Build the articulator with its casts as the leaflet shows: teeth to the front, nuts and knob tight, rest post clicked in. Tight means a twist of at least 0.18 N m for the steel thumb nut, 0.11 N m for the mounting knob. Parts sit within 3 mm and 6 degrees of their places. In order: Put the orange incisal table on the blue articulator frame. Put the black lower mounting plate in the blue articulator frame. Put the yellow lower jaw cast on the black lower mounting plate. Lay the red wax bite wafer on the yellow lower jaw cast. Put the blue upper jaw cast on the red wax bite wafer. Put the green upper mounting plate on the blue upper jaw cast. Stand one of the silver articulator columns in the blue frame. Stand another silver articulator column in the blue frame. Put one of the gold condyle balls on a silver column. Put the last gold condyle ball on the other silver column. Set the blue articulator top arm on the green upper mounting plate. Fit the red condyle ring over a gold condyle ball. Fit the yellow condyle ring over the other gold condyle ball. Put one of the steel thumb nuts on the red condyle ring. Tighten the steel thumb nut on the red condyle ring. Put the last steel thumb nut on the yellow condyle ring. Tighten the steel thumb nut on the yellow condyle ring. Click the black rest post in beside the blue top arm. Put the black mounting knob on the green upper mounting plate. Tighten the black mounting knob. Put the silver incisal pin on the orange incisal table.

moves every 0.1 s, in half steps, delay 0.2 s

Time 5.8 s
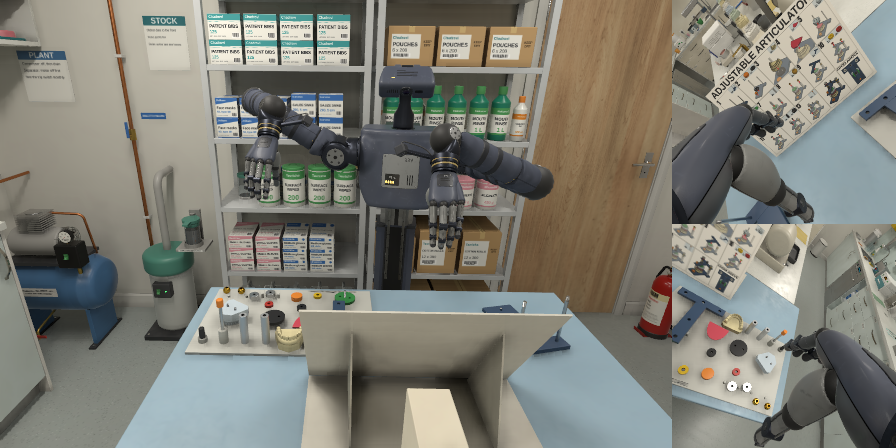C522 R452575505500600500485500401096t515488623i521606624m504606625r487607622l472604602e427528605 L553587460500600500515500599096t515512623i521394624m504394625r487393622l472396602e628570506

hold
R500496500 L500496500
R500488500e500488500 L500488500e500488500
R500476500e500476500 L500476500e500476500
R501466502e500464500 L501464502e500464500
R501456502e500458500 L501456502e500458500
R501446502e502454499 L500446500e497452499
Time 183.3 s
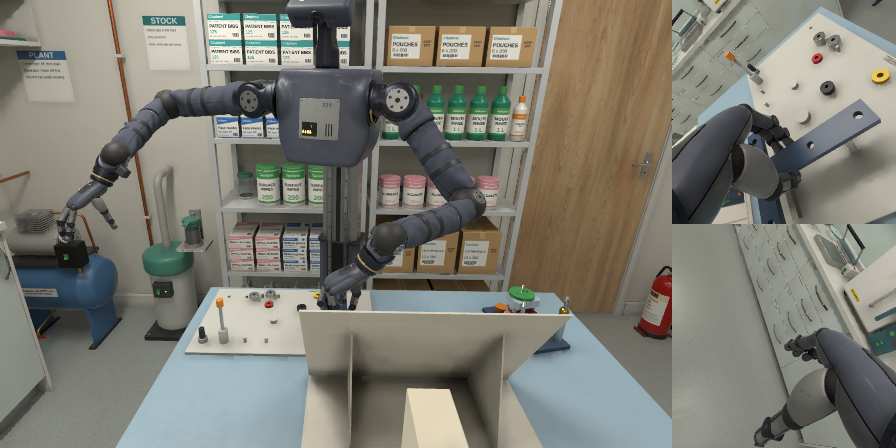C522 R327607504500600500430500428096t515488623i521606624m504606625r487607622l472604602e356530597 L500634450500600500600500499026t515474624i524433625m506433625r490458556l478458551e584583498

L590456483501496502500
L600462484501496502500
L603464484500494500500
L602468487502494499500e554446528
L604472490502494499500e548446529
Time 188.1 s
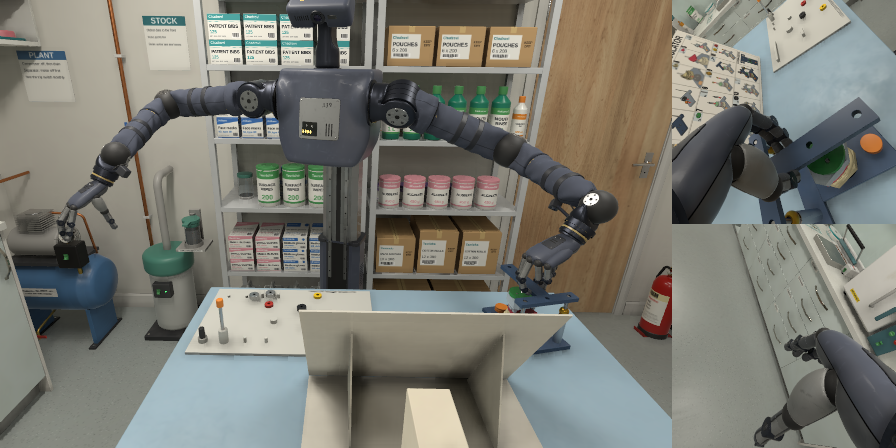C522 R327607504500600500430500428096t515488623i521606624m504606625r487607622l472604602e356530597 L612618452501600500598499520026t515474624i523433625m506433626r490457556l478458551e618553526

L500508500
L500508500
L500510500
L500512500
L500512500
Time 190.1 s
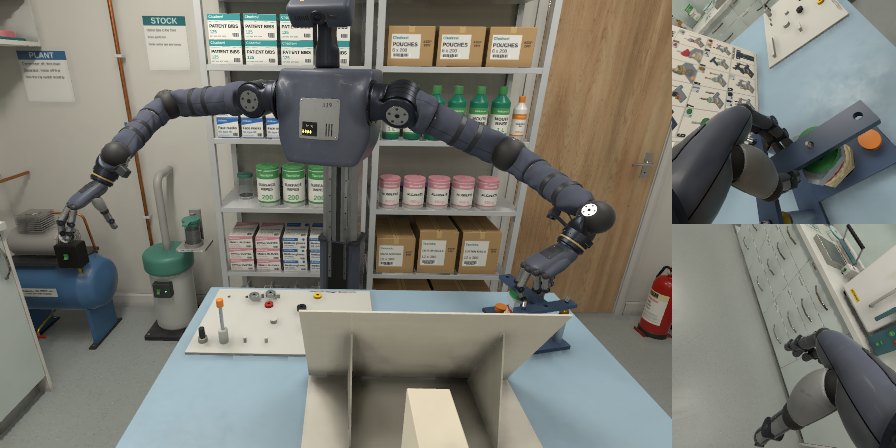C522 R327607504500600500430500428096t515488623i521606624m504606625r487607622l472604602e356530597 L612623452501600500598499520026t515475624i522433625m506433626r490457556l478458551e616555525

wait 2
L500502500501502502500
L500502500502502503500
L502502499502500503500
L502502499502500503500
hold
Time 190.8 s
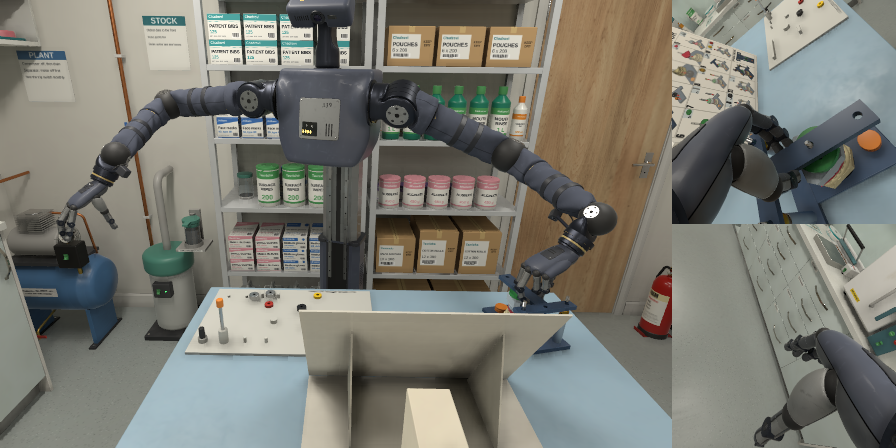C522 R327607504500600500430500428096t515488623i521606624m504606625r487607622l472604602e356530597 L612624452498600501598501519026t515475624i523434625m506434625r490457556l478458551e616555524

L500500500
L500500500500500500500
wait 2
Lt502478493i499510497m500511495
Lt500492498i500504499m500504498
L500496500t500501500i500499500m500499500
L500492500t500502500i500498500m500498500
L500484500t500502500i500497500m500497500
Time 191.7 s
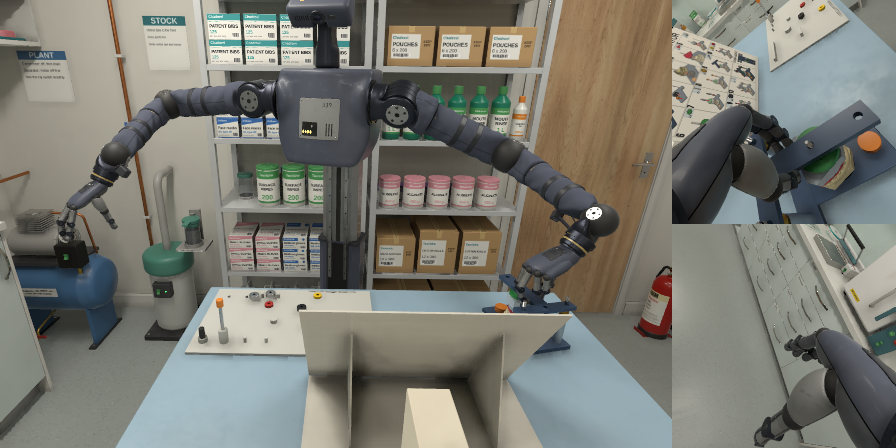C522 R327607504500600500430500428096t515488623i521606624m504606625r487607622l472604602e356530597 L612624452497600501598503519027t515475624i523433625m506433625r490457556l478458551e616556523

L500472500t500503500i500496500m500496500
L500460500t500504500i500495500m500495500r500502504l500502503
L500450500t500502500i500497500r500501503l500501503
L500452500i501499500r500502506l501502505
L501464502r500500504l501501503
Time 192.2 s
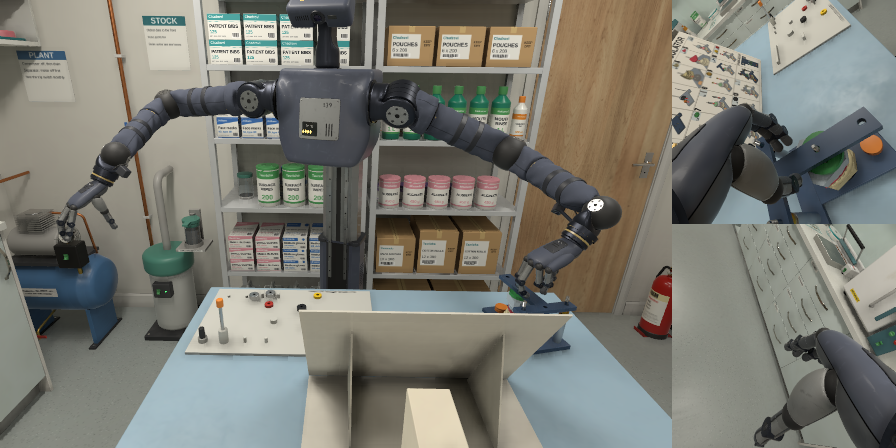C522 R327607504500600500430500428096t515488623i521606624m504606625r487607622l472604602e356530597 L613619452497600501598503519035t515479625i523429625m506429625r490457556l478458551e617554524

L501480502r500500504
Lr500500502l500500502
Lr500500502
Lr500500502l500500502
Li500499500
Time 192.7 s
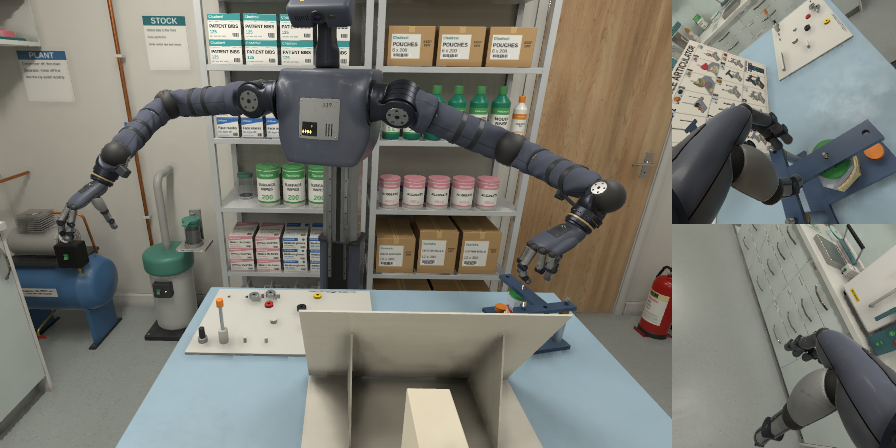C522 R327607504500600500430500428096t515488623i521606624m504606625r487607622l472604602e356530597 L613610452497600501598503519039t515481625i524427625m506426625r490459563l478460556e618552526

Lt500503500i499495501m500504498
Lt500513501i497484502m499517487
Lt500523500i495475500m499529468r500501500
Lt500526498i494477498m500523459r500501501l501500501
Lt500519498i494485497m501510467
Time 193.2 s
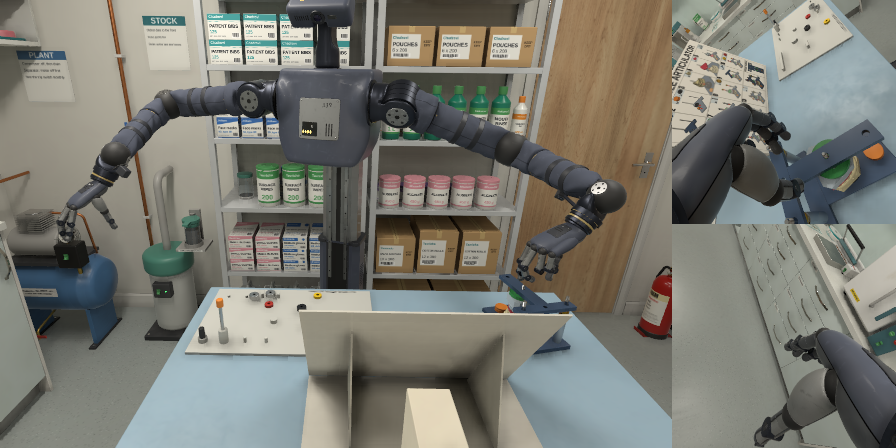C522 R327607504500600500430500428096t515488623i521606624m504606625r487607622l472604602e356530597 L613610452497600501598503519047t515489625i522415627m505440616r490459565l478460559e618552526

Lm501502486
Lm501501494
Lm500500497
hold
hold
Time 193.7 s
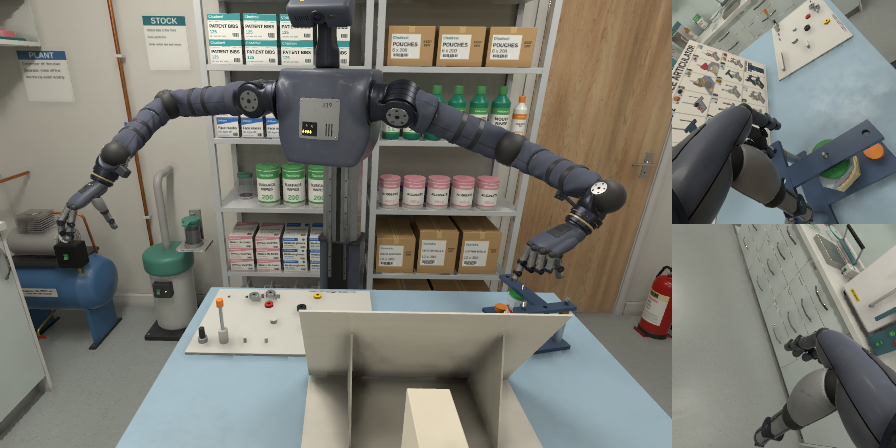C522 R327607504500600500430500428096t515488623i521606624m504606625r487607622l472604602e356530597 L613610452497600501598503519071t515512623i515396624m506457576r490460566l479460559e618552526

hold
L490488499t500493502i500502501e504492502
L478476495t500485501i500511501
L453474489t501485500i500512501
L431480483500502500500t500490497i500512496
L410488480500504500500t500492492i500511488
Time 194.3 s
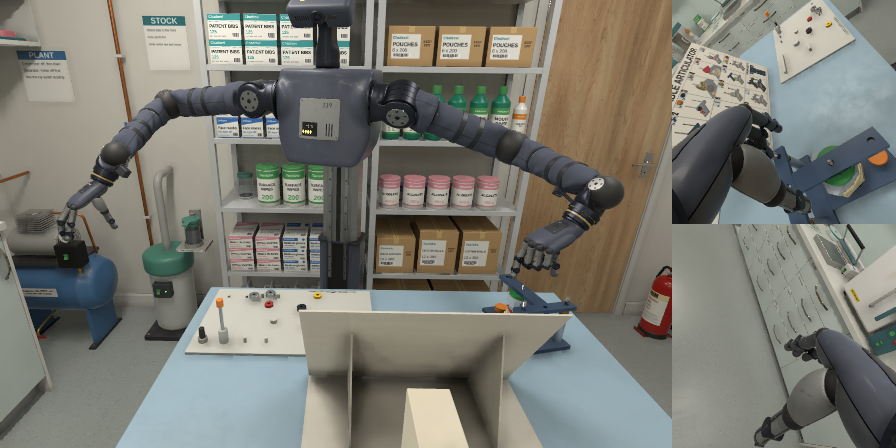C522 R327607504500600500430500428096t515488623i521606624m504606625r487607622l472604602e356530597 L609607451497600501598503519056t515501625i515404626m506456575r490460566l479460559e618550526

L398494478500504500500t501489485i501512483e500494484
L391500482498504501500t501491486i501510487e500490481
L390504485498504501500t501490490i501509494e500488477
L391508489498504501500t500494496i501505498m500500499r500500499e498488471
L390510492498504501500t500500499i501503500r500500499
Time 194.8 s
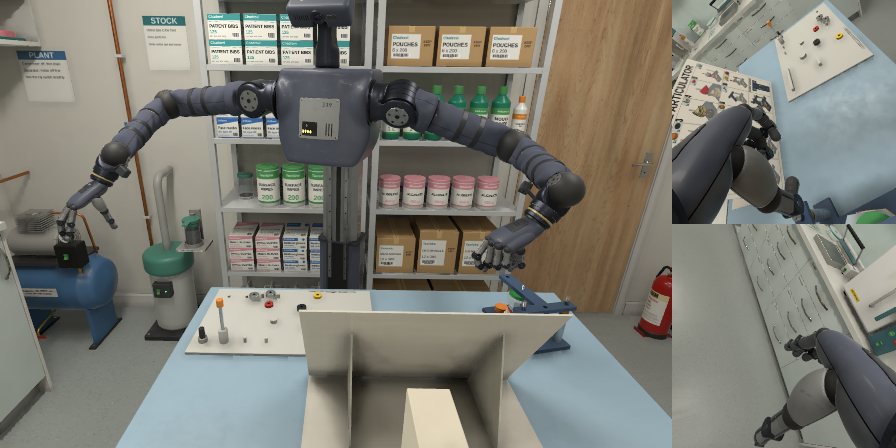C522 R327607504500600500430500428096t515488623i521606624m504606625r487607622l472604602e356530597 L584605446498600502599502515029t516484609i516424608m506456575r490460566l479460559e618549523

L389512495498504501500t500499500i500501500
L390514497498504501500t500495498i500506498m500500498r500500499l500500499
L391518501498504501500t500498500i499500500m500500501r500500501l500501500
L390518504t500497499i500502499m501500500r500499500
L390520508498504501500t500500501i499497501m500500501r500500501l500500501
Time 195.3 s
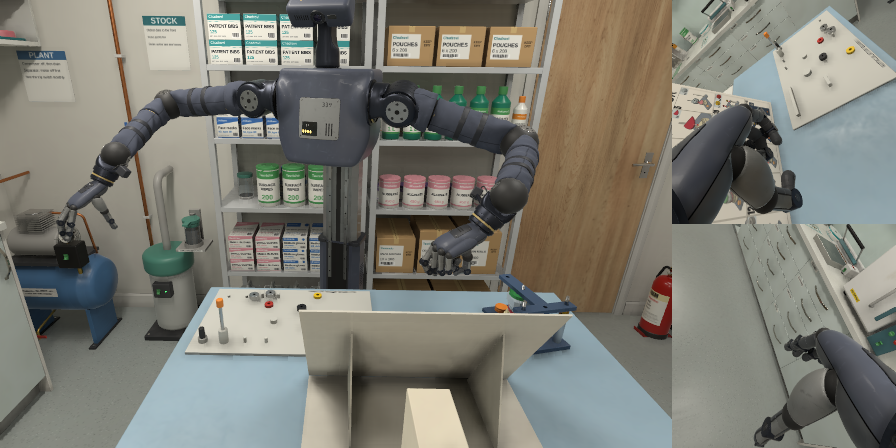C522 R327607504500600500430500428096t515488623i521606624m504606625r487607622l472604602e356530597 L555609445498600501599501511019t516478606i517431606m506456573r490460565l479460559e617545513

L391520510i500498501
L392522514498504501500
L392522519500504500500
L394522522500504500500
L395524524497504499500
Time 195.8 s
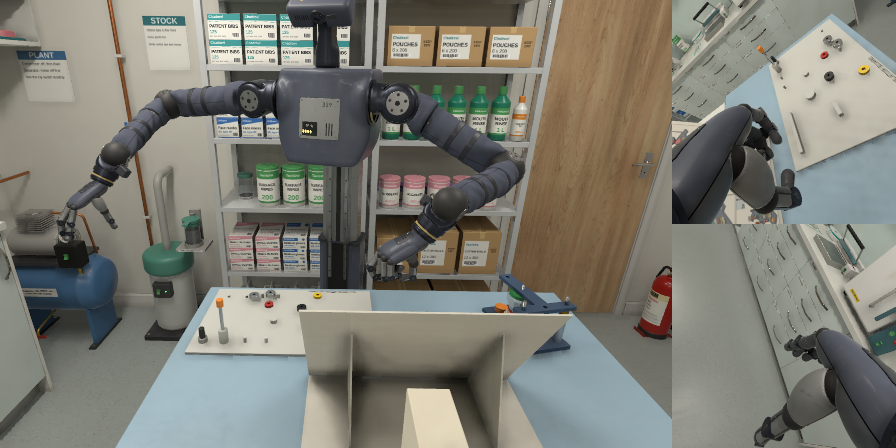C522 R327607504500600500430500428096t515488623i521606624m504606625r487607622l472604602e356530597 L526614448499600501600501508020t516477607i517428608m506456574r490460566l479461560e607561504

L397526530497504499500
L399526534500504500500
L400528535500504500500
L401530537498504501500
L402530539498504501500
